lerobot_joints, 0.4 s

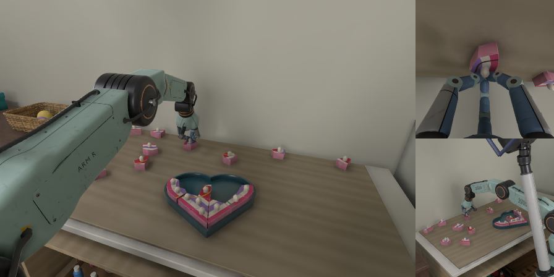R joints -6 58 37 1 46 -62, 784 84 51, 48 7 -88, 33 91 25, 4, tips 0 -9 146, 9 6 146, -9 5 146. Torso joints 164. Base. Camera -73 -270 452, 87 28 -40, 32 -95 2
{"j1.pos": -5.6, "j2.pos": 57.9, "j3.pos": 36.7, "j4.pos": 0.6, "j5.pos": 45.6, "j6.pos": -61.6, "grip.pos": 3, "thumb_x.pos": 0.0, "thumb_y.pos": -8.9, "thumb_z.pos": 145.6, "index_x.pos": 9.0, "index_y.pos": 5.5, "index_z.pos": 146.1, "middle_x.pos": -9.4, "middle_y.pos": 5.1, "middle_z.pos": 146.4, "t1.pos": 163.6, "forward.pos": 0.0, "left.pos": 0.0, "turn_left.pos": 0.0}

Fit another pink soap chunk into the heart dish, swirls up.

{"j1.pos": -5.9, "j2.pos": 55.6, "j3.pos": 37.4, "j4.pos": -0.5, "j5.pos": 64.2, "j6.pos": -60.7, "grip.pos": 5, "thumb_x.pos": 0.0, "thumb_y.pos": -12.4, "thumb_z.pos": 147.6, "index_x.pos": 9.2, "index_y.pos": 5.3, "index_z.pos": 146.3, "middle_x.pos": -9.2, "middle_y.pos": 5.0, "middle_z.pos": 146.2, "t1.pos": 163.6, "forward.pos": 0.0, "left.pos": 0.0, "turn_left.pos": 0.0}
